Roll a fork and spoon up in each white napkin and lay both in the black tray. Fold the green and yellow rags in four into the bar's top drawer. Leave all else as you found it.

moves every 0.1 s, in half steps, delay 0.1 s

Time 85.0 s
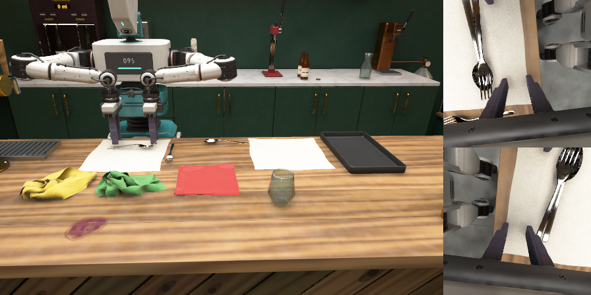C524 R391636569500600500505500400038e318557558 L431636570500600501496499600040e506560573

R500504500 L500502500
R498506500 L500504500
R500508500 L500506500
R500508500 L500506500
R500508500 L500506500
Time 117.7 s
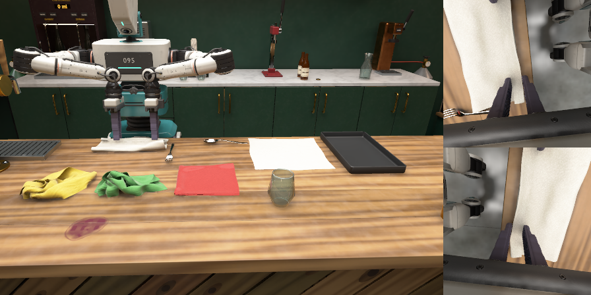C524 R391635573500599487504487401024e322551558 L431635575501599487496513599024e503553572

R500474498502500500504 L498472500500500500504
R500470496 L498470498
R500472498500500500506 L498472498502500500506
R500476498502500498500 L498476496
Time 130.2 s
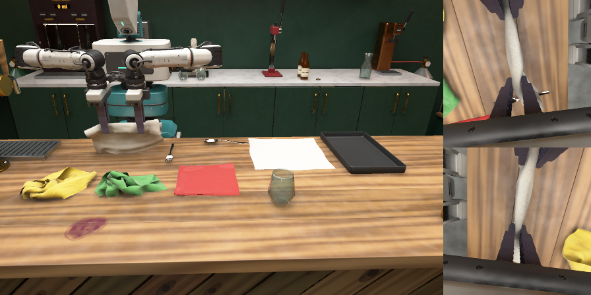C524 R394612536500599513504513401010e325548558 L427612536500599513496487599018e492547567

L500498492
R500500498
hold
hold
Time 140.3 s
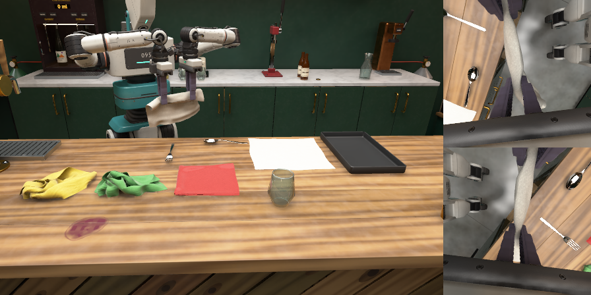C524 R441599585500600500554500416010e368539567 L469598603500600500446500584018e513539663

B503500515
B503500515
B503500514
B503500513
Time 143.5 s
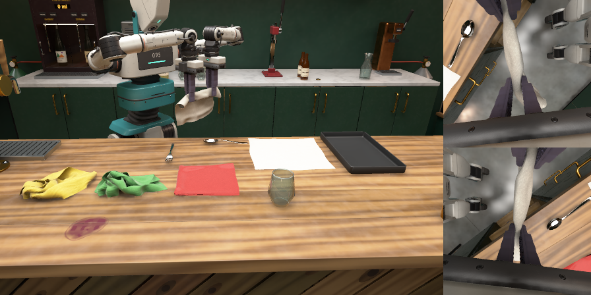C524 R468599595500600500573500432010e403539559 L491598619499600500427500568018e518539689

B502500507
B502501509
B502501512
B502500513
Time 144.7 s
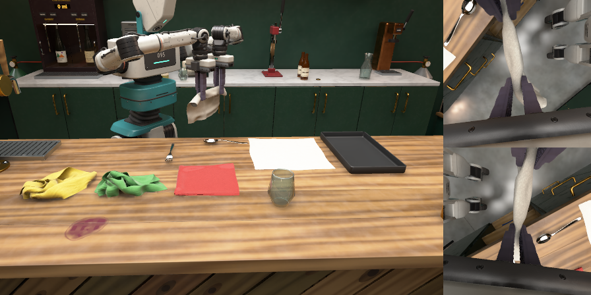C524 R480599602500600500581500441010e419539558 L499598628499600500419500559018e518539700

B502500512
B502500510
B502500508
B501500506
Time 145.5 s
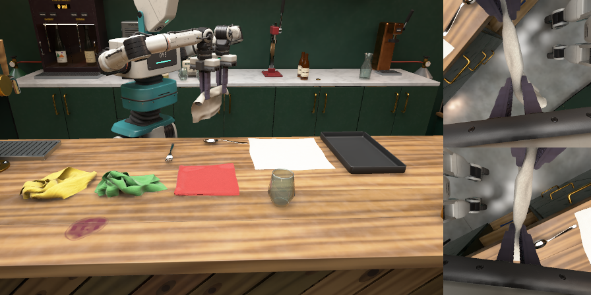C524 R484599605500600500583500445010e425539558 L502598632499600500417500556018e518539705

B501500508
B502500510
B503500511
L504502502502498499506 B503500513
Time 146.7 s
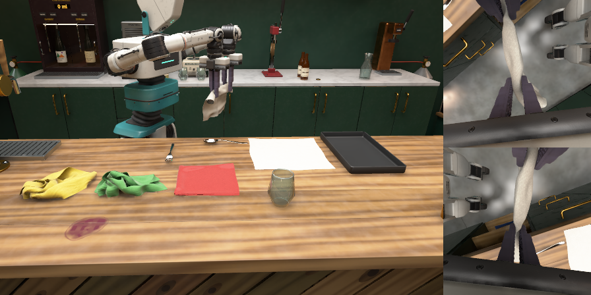C524 R494599613500600500590500456009e441539560 L509599642499600499411500545019e516539717

L504500503 B502500511
B502500509
B502500507
B501500505
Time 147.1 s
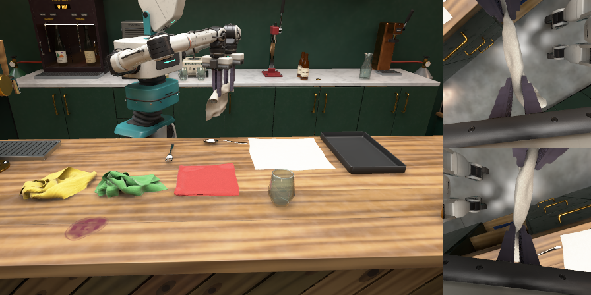C524 R497599616500600500591500459009e446539561 L511598645499600499410500543019e516539720

hold
B500500501
B501500503
B501500506
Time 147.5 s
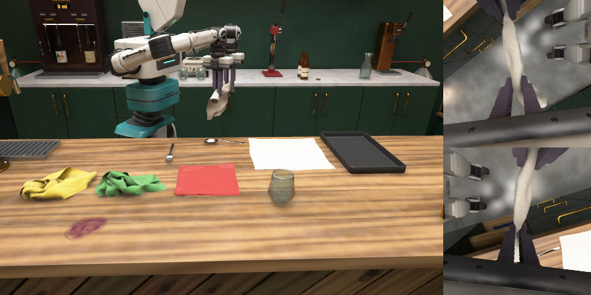C524 R498599617500600500592500460008e447539561 L511598646499600499409500542019e515539721

B502500509
B502501511
B502501512
R499502498 B503500514
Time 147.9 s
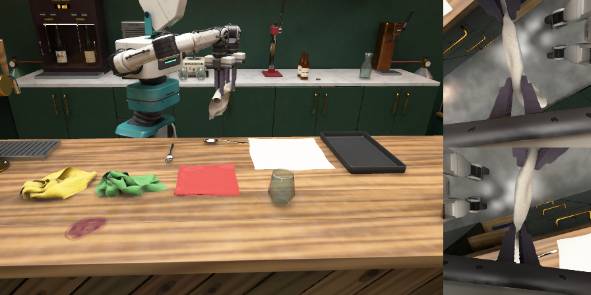C524 R500599619500600500593500462008e451539562 L513599649499600499408500539019e515539724

B503499515
B503500516
B503500516
L501500504 B504500516
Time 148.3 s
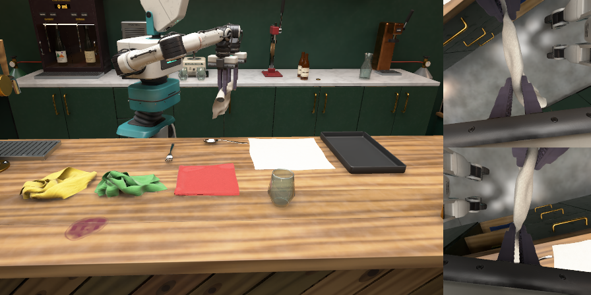C524 R504599623500600500594500467008e457539564 L515599654499600499406500535019e513539728

B504500516
B503500515
B502500514
B502500512
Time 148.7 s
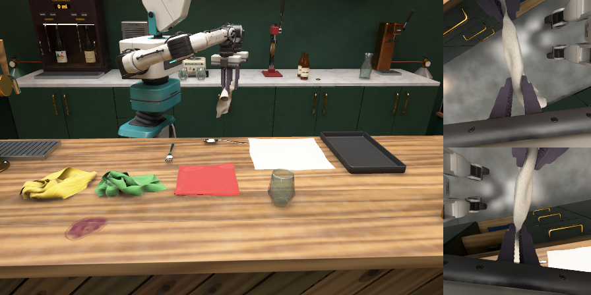C524 R507599627500600500596500471008e463539566 L517599658499600499405500530019e512539733

R499500496 B502500510
B502500508
B501500505
B501500503
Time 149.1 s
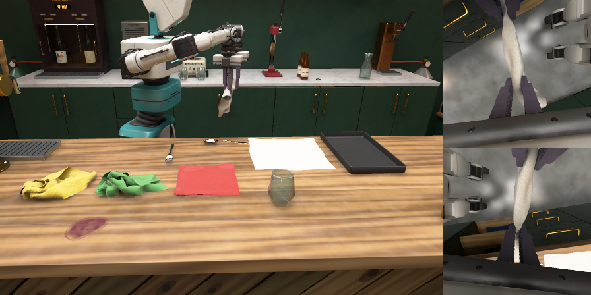C524 R509599630500600500597500474008e468539568 L518599661499600499404500527019e511539736

hold
B500500502
B501500505
B502500508
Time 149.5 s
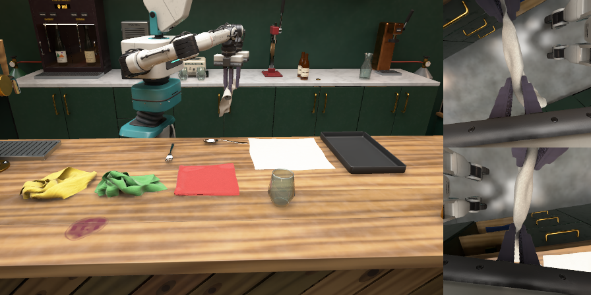C524 R510599631500600500597500475008e468539568 L518599662499600499404500527019e510539737

B502500510
B502500511
B503500513
B503500515
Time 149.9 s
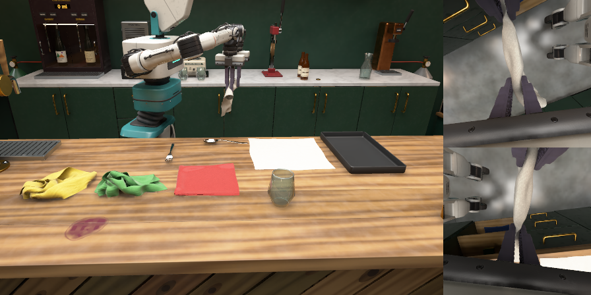C524 R512599634500600500598500478008e472539570 L519599665500600499403500524019e509539739

B503500516
B503500516
B503500516
B503500516
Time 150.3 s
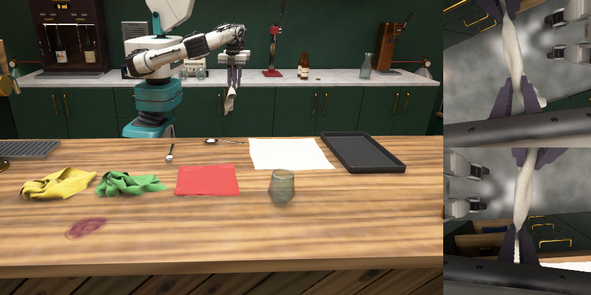C524 R515599639500600500599500483008e478539572 L521599670500600499402500519019e507539744

B503500516
B503500514
B503500512
B502500511
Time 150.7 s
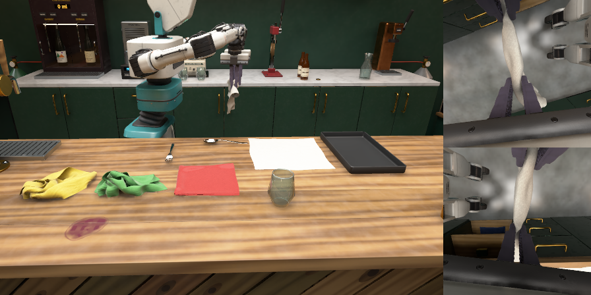C524 R517599643500600500599500487008e484539575 L522599675500600499401500514019e504539748

B502500509
B501500506
B501500503
hold
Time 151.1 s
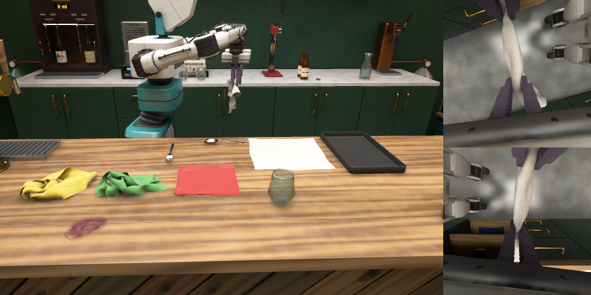C524 R518599646500600500599500490008e487539577 L522599678500600499401500512019e503539750

B500500502
B501500504
B501500507
B502500509
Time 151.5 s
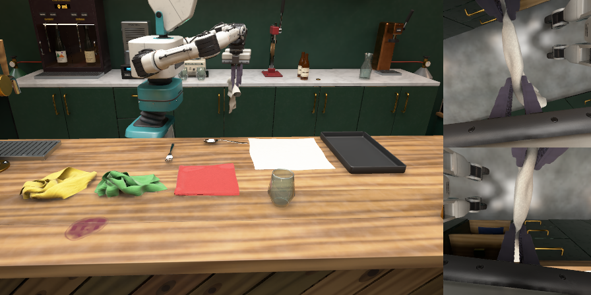C524 R519599646500600500600500491008e488539578 L522598679500600499401500511019e503539751

B502500511
B503500513
B503500515
B503501516
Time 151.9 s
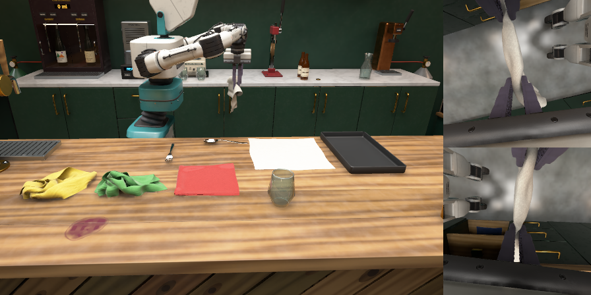C524 R521599650500600500600500494008e492539580 L523599683500600499400500507019e501539754

B503501516
B503500516
B503499516
B503500516
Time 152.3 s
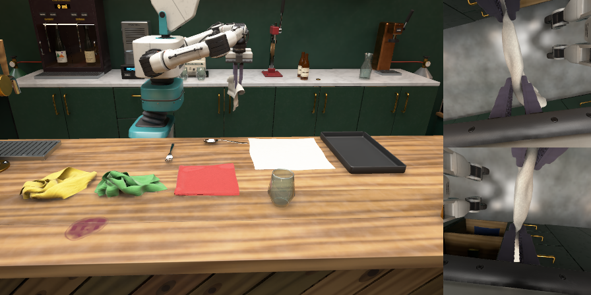C524 R523599656500600500600500499008e498539584 L523599688500600499400500502019e498539758

B503500515
B503500513
B503500511
B502500509
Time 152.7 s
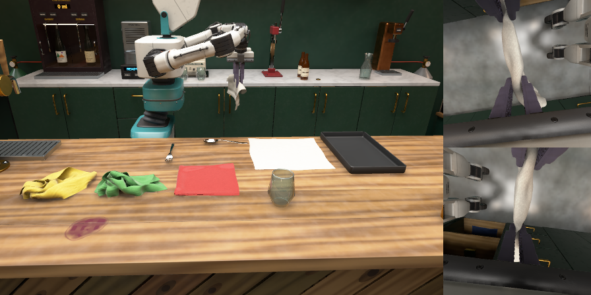C524 R524599660500600500600500504008e503539588 L524599693500600499400500498019e495539762

B501500507
B501500505
hold
B500500501
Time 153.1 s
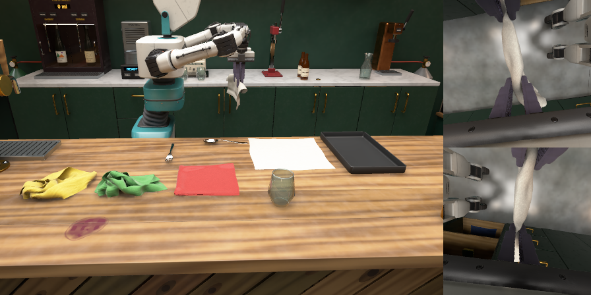C524 R525599662500600500600500506008e505539590 L524599695500600499400500496019e493539763

hold
hold
B501500500
B502500501
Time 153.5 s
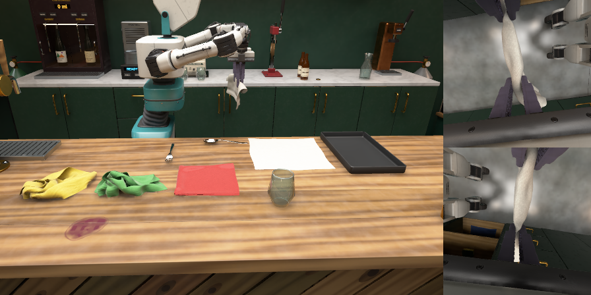C524 R525599663500600500600500506008e506539590 L524599695500600499400500496019e493539763

B503500501
B505500500
B507500500
B508500500
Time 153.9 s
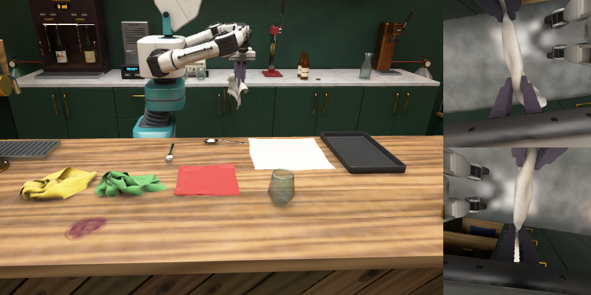C524 R527599663500600500600500506008e507539591 L525598695500600499400500496019e494539764

B508500500
B509500500
B510500500
B510500500
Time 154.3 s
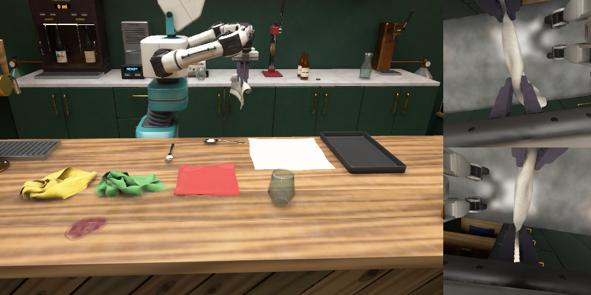C524 R531599663500600500600500506008e511539591 L529598695500600499400500496019e498539764

B510500500
B509500500
B509500500
B508500500
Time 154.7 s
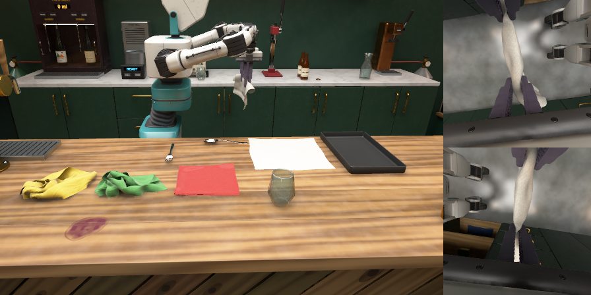C524 R535599663500600500600500506008e515539591 L534599696500600499400500496019e503539764

B508500500
B507500500
B505500500
B503500500
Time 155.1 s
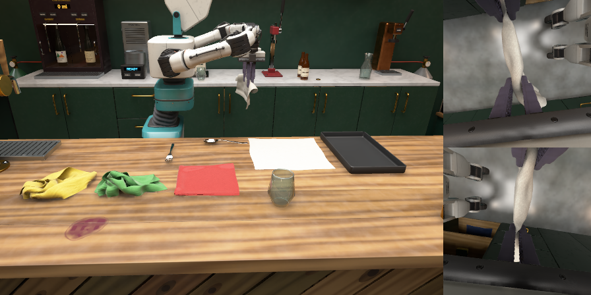C524 R539599663500600500600500506008e519539591 L537599696500600499400500496019e506539764

B502500500
hold
B501500500
B503500500
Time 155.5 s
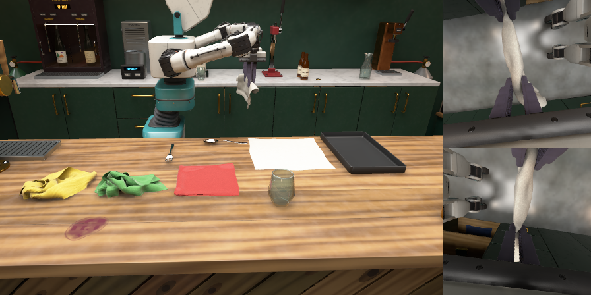C524 R539599663500600500600500506008e520539591 L538599696500600499400500496019e507539764

B504500500
B506500500
B507500500
B508500500
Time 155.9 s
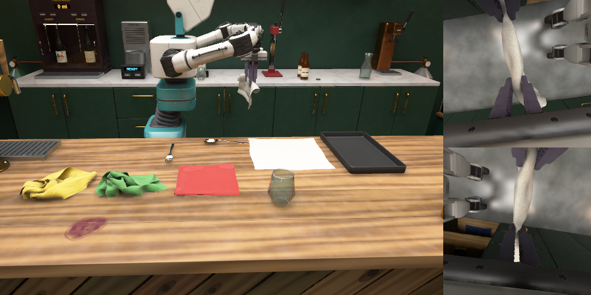C524 R541599663500600500600500506008e521539591 L540599696500600499400500496019e509539764

B509500500
B510500500
B510500500
B510500500
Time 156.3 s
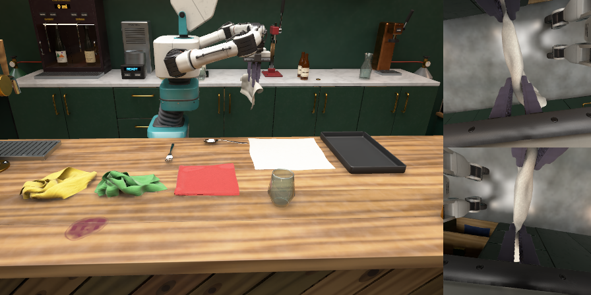C524 R545599664500600500600500506008e525539591 L544599696500600499400500496019e513539765

B509500500
B509500500
B509500501
B508500501
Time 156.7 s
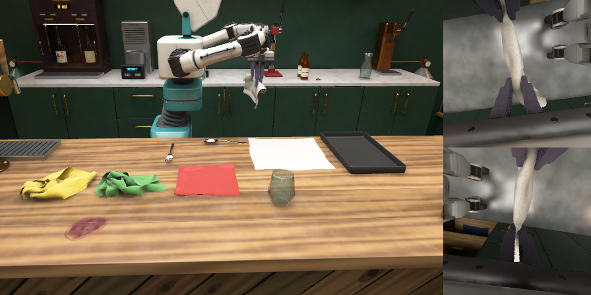C524 R550599664500600500600500506008e530539592 L548599696500600499400500496019e517539765

B506500500
B505500499
B504500500
hold
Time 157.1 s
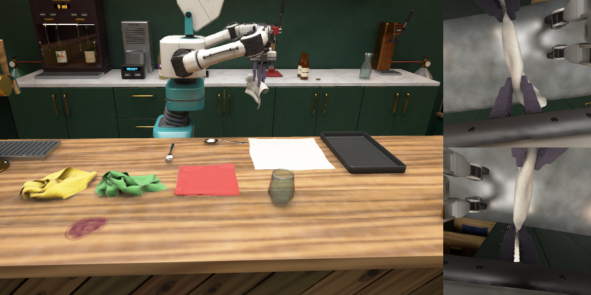C524 R552599664500600500600500506008e533539592 L551599696500600499400500496019e520539765

B503500500
B512500500
B527500500
B541500500
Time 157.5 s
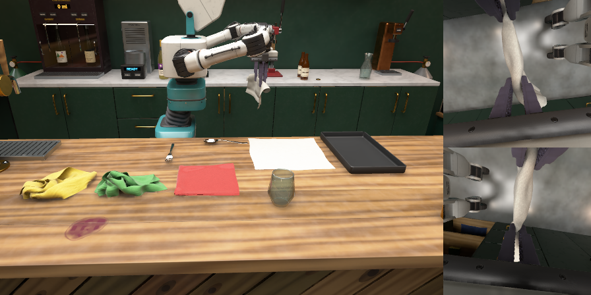C524 R555598664501600500600499506008e535539592 L554598697500600499400500496019e522539765

B551500500
B555500501
B553500501
B546500500
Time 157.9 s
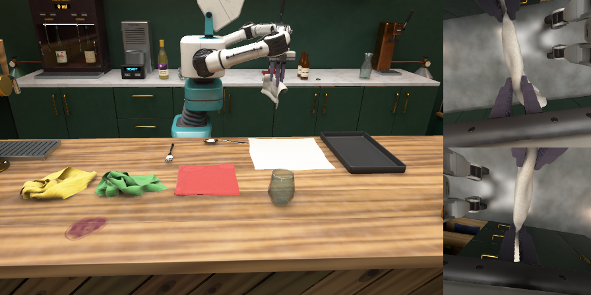C524 R579599666500600500600500506008e556539593 L577599698500600499400500495019e543539766

B534500500
B519500500
hold
hold
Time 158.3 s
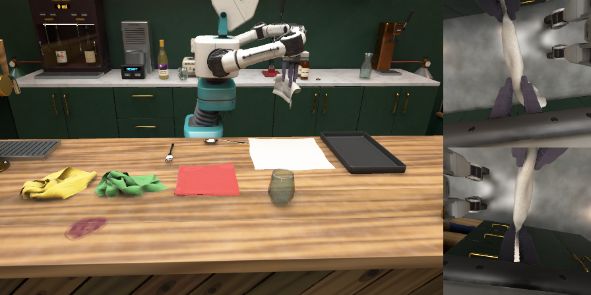C524 R592599666500600500600500506008e572539594 L591599699499600499400499495019e559539767

B499500500
B502500500
B503500500
B504500500
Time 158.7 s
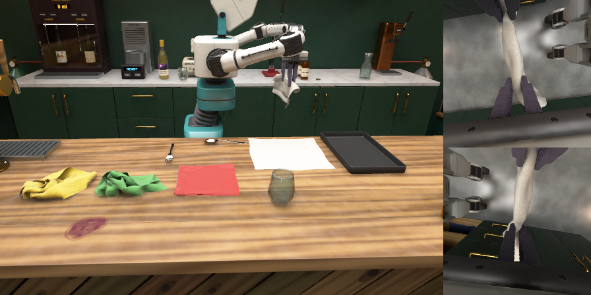C524 R592599666500600500600500506008e572539594 L590599699500600499400500496019e559539767

B504500500
B505500500
B505500501
B505500501
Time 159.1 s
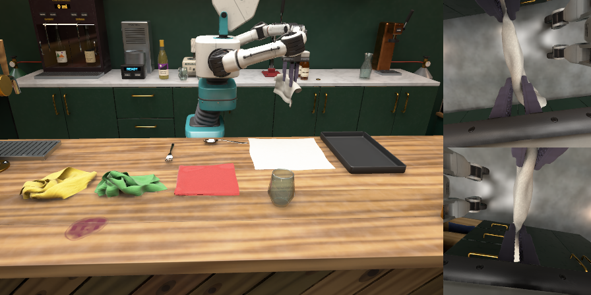C524 R593599666500600500600500506008e574539594 L592599699500600499400500495019e561539767

B506500500
B507500499
B507500500
B507500500
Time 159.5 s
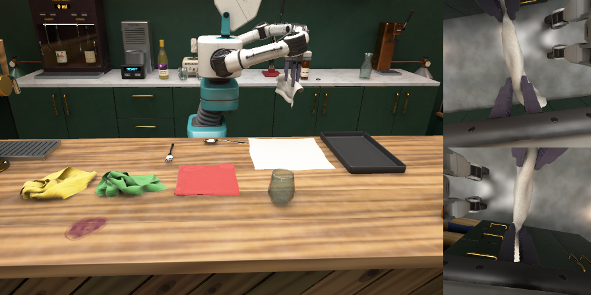C524 R596599666500600500600500506008e577539594 L595599699500600499400500495019e563539767

B508500500
B508500500
B508500500
B509500500
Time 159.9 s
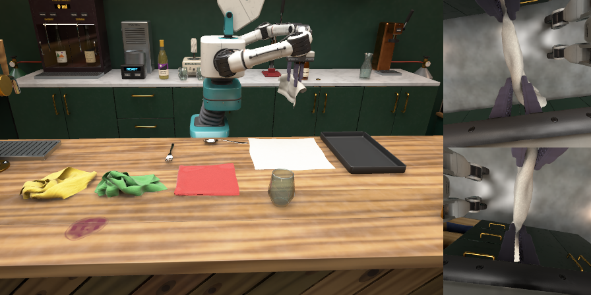C524 R600599667500600500600500506008e580539594 L598599699500600499400500495019e567539768

B510500500
B510500500
B510500500
B510500500
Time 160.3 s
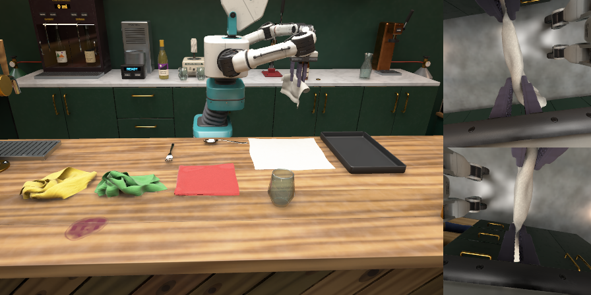C524 R604599667500600500600500506008e584539595 L603599699500600499400500495019e571539768

B510500501
B510500501
B510500500
B511500500
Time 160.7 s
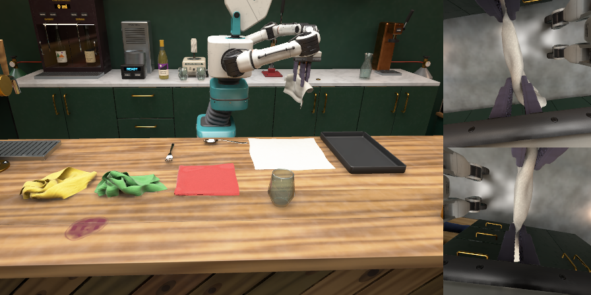C524 R609599667500600500600500507008e589539595 L607599700500600499400500495019e575539768

B511500500
B511500500
B511500500
B510500500
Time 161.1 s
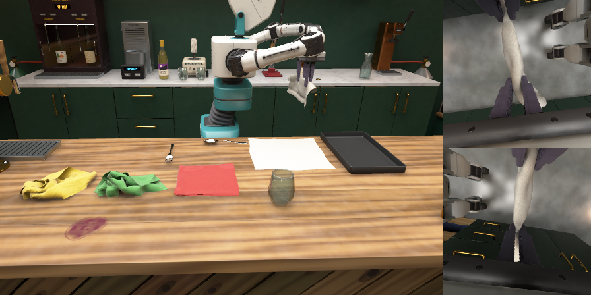C524 R613599668500600500600500507008e594539595 L612599700500600499400500495019e580539768

B510500500
B510500500
B511500500
B510500500
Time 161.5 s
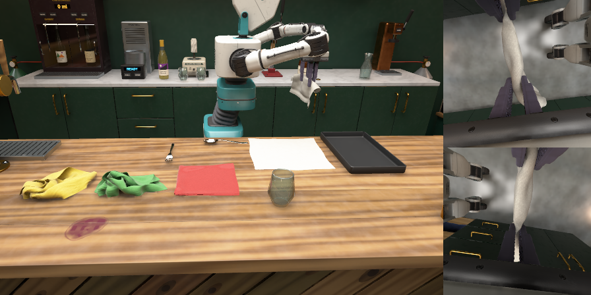C524 R618599668500600500600500507008e598539596 L616599700500600499400500495019e585539769

B510500500
B510500500
B509500500
B509500500
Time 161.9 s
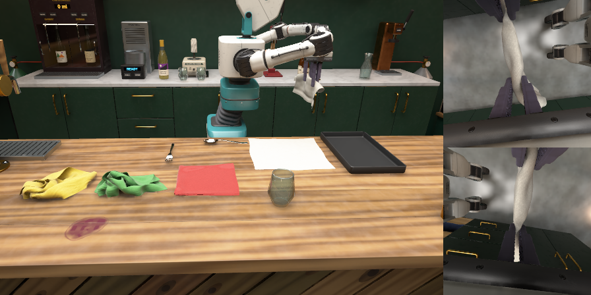C524 R622599668500600500600500507008e603539596 L621599701500600499400500495019e589539769

B509500500
B508500500
B508500500
B507500500
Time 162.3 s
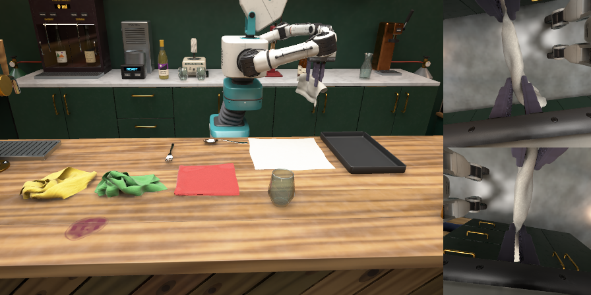C524 R626599668500600500600500507008e607539596 L625599701500600499400500495019e593539769

B507500500
B506500500
B506500500
B506500500
